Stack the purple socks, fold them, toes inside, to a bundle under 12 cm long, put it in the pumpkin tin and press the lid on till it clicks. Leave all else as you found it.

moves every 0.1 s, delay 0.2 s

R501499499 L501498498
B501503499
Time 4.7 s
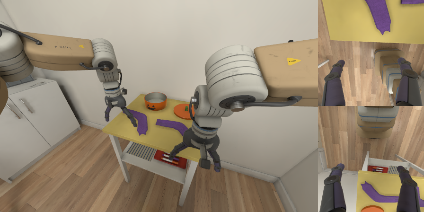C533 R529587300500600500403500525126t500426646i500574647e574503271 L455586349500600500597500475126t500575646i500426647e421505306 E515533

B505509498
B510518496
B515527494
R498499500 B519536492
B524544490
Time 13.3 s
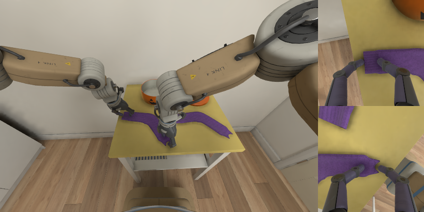C546 R509615310502600505551503414032t500477646i500525646e552512296 L455614346506596528599497490030t500522646i500475646e413520298 E500546

R498502503t500504500i500500501 L506502498t500494500i500501500
R499502503t500504500 L505502498t500494500
R499502503t500504500 L505502498t500494500
R499502504t500504500i500500501 L505502498t500494499i500500501
R498502504t500504500i500500501 L505502498t500494499
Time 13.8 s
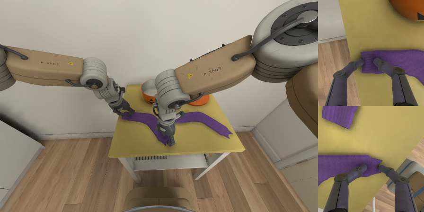C546 R509615312502600504551503414028t500483646i500527646e551513296 L457614346506596528599497490022t500514646i500475646e415521299 E500546

R498502504t500504500i500499500 L505502498t500495500i500500501
R499503503t500504501i500499500 L505502498t500496500
R499503503t500504501i500499500e501508503 L505503498t500496500i500501500
Rt500504500i500499500e502507503 Lt500495500i500501500
Rt500505500i500499500 Lt500493497i500514497
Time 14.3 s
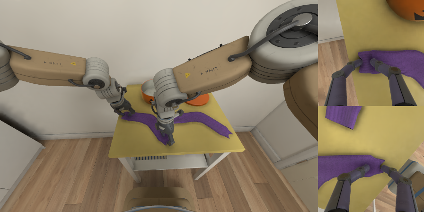C546 R508615314502600504551502414027t500490646i500534646e550514296 L459614346506596529599497490019t500505646i500470647e416521299 E500546

Rt500505500i500500501 Lt500486491i500528491
Rt500504500i500500501 Lt500481486i500538485
Rt500504500 Lt500484490i500529488
Rt500505498i500490499
Rt500513493i500476495
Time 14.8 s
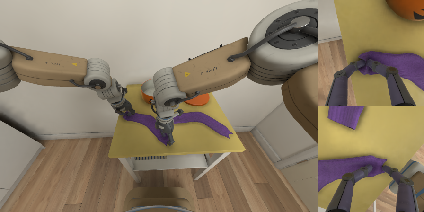C546 R507614314502600504551503414023t500497646i500536646e550514296 L460615346506596528599497490000t500497642i500480644e416521299 E500546

Rt500519487i500463488 Lt500483490
Rt500518488i500467488
Rt500515491i500474490
R501493501502500501500 L500494498499499500500i500529487
R501483503503498501500 L498484498499497500500t500483489
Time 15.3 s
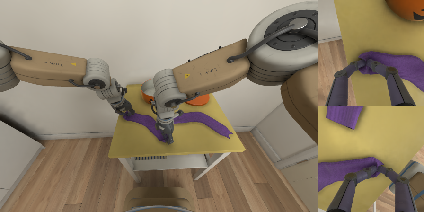C546 R507615314502600505551503414000t500506641i500522643e550515296 L460615346506596528599496490000t500497643i500480644e416521299 E500546

R502473506504495501500i500473490 L497473498500495500500t500485491i500526489
R503467509505493501500i500473489 L496467498500494500500t500490495i500517494
R504464513506492501500i500472489 L494463498499492500500t500494497i500511497
R505461518508489502500 L492460498498490500500i500512497
R505461519509487503500 L490461498498488500500t500493497
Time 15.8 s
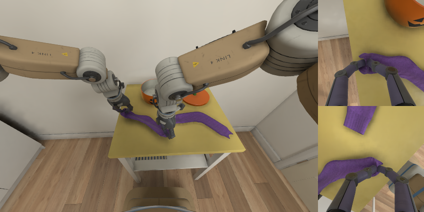C546 R508604317499599512557510419000t500506642i500522644e554505293 L458604345504596528600496498001t500497644i500480645e415513296 E500546

R505467517508489503500 L492467498498489500500t500491496i500516495
R504478512505492502500 L494477498499492500500t500491496i500514495e504487495
R502489506 L498489499t500492496i500513496
R501496501501499500500
hold
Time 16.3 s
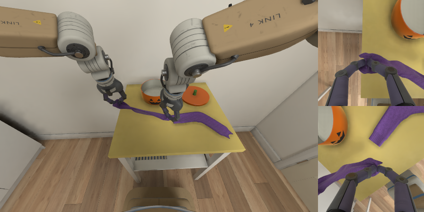C546 R510588326492597523570521432000t500506642i500521645e561497290 L454588344501597526599496515001t500497644i500480646e414505292 E500546

hold
hold
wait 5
B500494500
B500483500
B500471500
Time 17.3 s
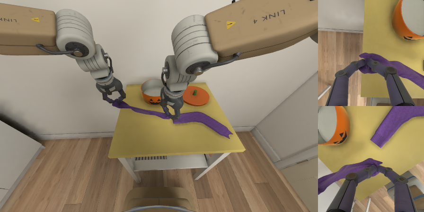C546 R510588326493597523570522432000t500506642i500521645e562497289 L454588344500597526599496515001t500497644i500480646e415505292 E500546

L504497499500500501500 B500460500
B499450499
B499441499
B499436499
B500434500
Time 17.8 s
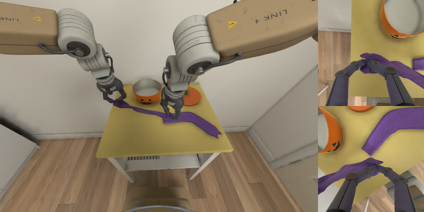C546 R510588326493597523570522432000t500506642i500521645e562497289 L454588345500597526599496515001t500497644i500480646e416505292 E500546

B499432500
B499436499
B499441499
B500446499
B500455500
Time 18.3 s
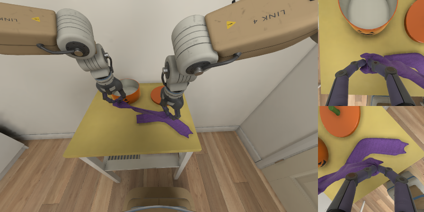C546 R510588326492597523570522432000t500506642i500521645e564497289 L453588344500597526599496515001t500497644i500480646e417505292 E500546

B500466500
B499478500
B499489500
hold
hold
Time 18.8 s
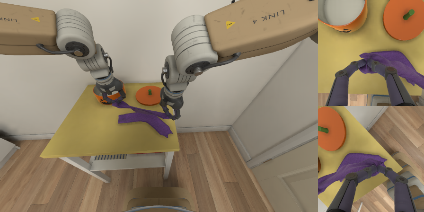C546 R509588326492597523570522432000t500506642i500521645e560497289 L453588344500597526599496515001t500497644i500480646e414505292 E500546

hold
hold
hold
R502504506 L504504506
R504510513499500499500 L507510514
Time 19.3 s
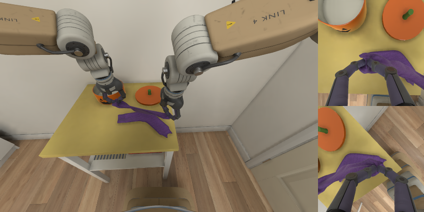C546 R510588326492597523570522432000t500506642i500521645e561497289 L454588344500597526599496515001t500497644i500480646e415505292 E500546

R505513518 L509513520
R505515518499500499500 L509514519
R503517513498500498500 L507517513
R501519505497501497500 L505520505
R497518494497501496500 L500519494501499500500
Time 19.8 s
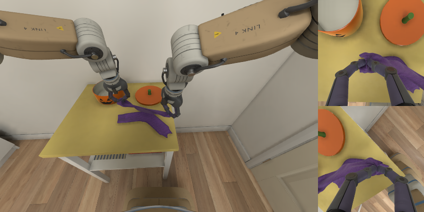C546 R511595334494598521570519432000t500506642i500521645e558503293 L457595353500597525599496515001t500497644i500480646e423511297 E500546

R495517485497500496500i500472488 L496517485
R495515481497500497500 L494514481
R494516481497501497500e489516504 L495515480
R494515482497501497500e488516503 L495515481
R495516482496501497500e487516502 L495516483
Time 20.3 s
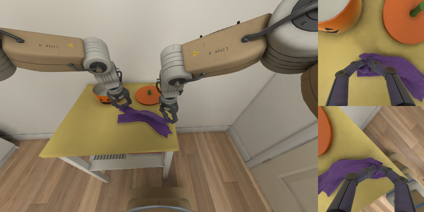C546 R510605329501599515571510430000t500506642i500521645e552510294 L456605348500597526599496516001t500497644i500480646e418515298 E500546

R497514487e490514502 L496514487
R498513491499500499500e494514503 L498513491
R500507496e497509502 L500506496
Re498505501
hold
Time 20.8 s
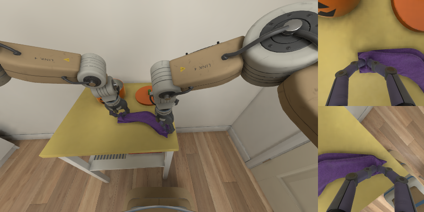C546 R507613323505599511570504429000t500506642i500521645e548516295 L454613342500597526599496516001t500497644i500480646e414519298 E500546

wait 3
L501499499
hold
Rt500515490i500473488 Lt500493496
R502497498t500504496i500480493 L499497498t500502499i500509497
R503495497t500483502i500494499 L498495498t500518502i500499500
R503495496t500469504i500505502 L498494498t500524502i500493501
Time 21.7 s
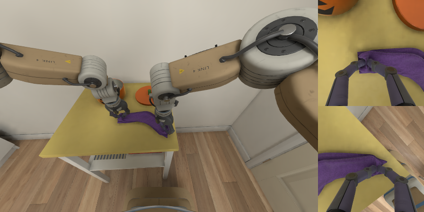C546 R507613323505599511570504429000t500506642i500521645e548516295 L454613342500597526599496516001t500497644i500480646e414519298 E500546

R503495496t500470503i500510502 L498494498t500527501i500489502
R502494496t500480501 L498494497t500516500i500492501
R501492495t500493500i500505501 L498493495
R499488490 L497489489
R497485486 L497486484
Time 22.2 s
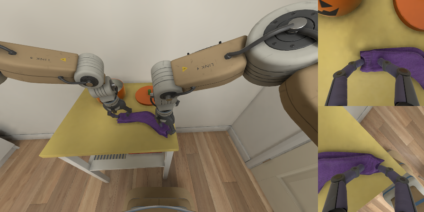C546 R508611322505599511571504429038t500472646i500527646e550514295 L452611341500597526599496516038t500528646i500473647e412517297 E500546

R496483485 L497485481
R497484486 L498487483499501500500
R499490491499500499500 L499491489
hold
R500499499
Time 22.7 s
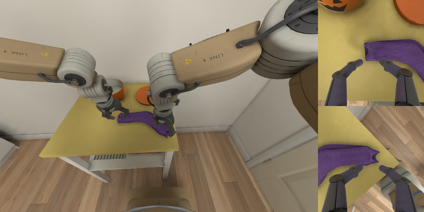C546 R506604316505599511571505429039t500472646i500528647e550509294 L451605334500597526599496515039t500528646i500472647e408513294 E500546

hold
hold
hold
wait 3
R507507505501499501500 L501506508
R512516510 L500513517501501501500
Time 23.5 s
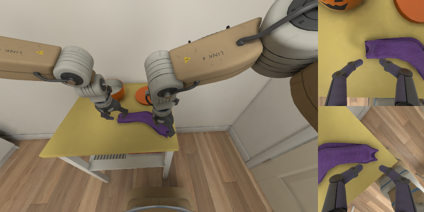C546 R506603315505599510571503429039t500472646i500528647e549509293 L450604333500597525599496515039t500528646i500472647e408513294 E500546

R512520511501499500500 L500517518501502501500
R509518508 L499516513
R505515504 L499514506
R503512501 L500511501
R502507499 L501506500
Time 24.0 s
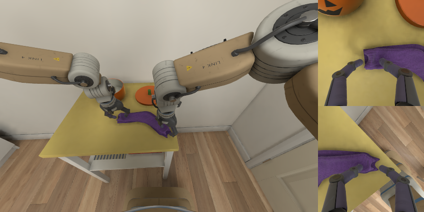C546 R510612320505599511572504430039t500472646i500528647e551515296 L450612340500597526599497513039t500528646i500472647e410519296 E500546

hold
hold
hold
Rt500505500i500496500 Lt500496500i500504500
hold
Lt500496500
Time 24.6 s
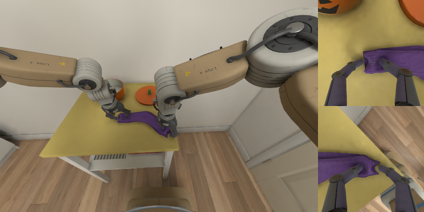C546 R511614320505599511572504430038t500472646i500527646e551516297 L450614341500597526599497513039t500528646i500472646e411520297 E500546

Rt500505500i500496500 Lt500495500i500504500
Rt500505500i500496500 Li500504500
Rt500505500 Lt500495500
Rt500505500i500496501 Lt500495500i500504500
Rt500505500i500496501 L499501498t500495500i500504501
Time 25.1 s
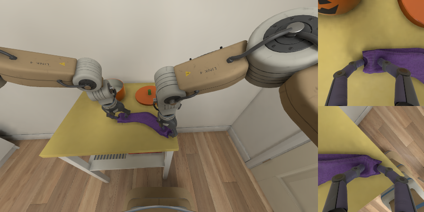C546 R511614320505599512572505430029t500477646i500523646e551516297 L450614341500596526599496513030t500523646i500476646e410520297 E500546

Rt500500499i500496501 Lt500501500
Rt500499500i500495500 Lt500501500i500504500
Ri500494500 Li500505500
Ri500494500 Li500505500
Ri500495500 Li500505500
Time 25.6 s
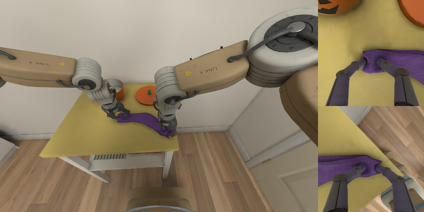C546 R511614320505599512572505430023t500479646i500518647e551516297 L450614341500596526599496513025t500523646i500481647e410520297 E500546

Ri500494500 Li500505500
Ri500494500 Li500505500
Ri500494500 Li500505500
Ri500494500 Li500505500
Ri500494500 Li500505500
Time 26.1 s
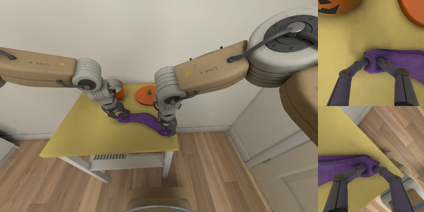C546 R511614320505599512572505430014t500479646i500509647e551516297 L450614341500596526599496513018t500523646i500488647e410520297 E500546

Ri500494500 Li500505500
Rt500501500i500498499 Li500505500
Rt500510497i500487493 Li500506500
Rt500519493i500476485 Li500506500
Rt500524489i500470479 Lt500495499i500507497
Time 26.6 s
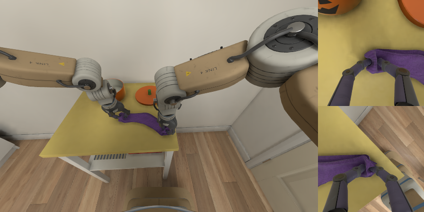C546 R511614320505599512572505430007t500479646i500503647e551516297 L450614341501596526599496513012t500522646i500494647e410520297 E500546

Ri500472480 Lt500484495i500519489
Lt500476490i500528480
Lt500475489i500528479
Lt500477490i500528480
hold
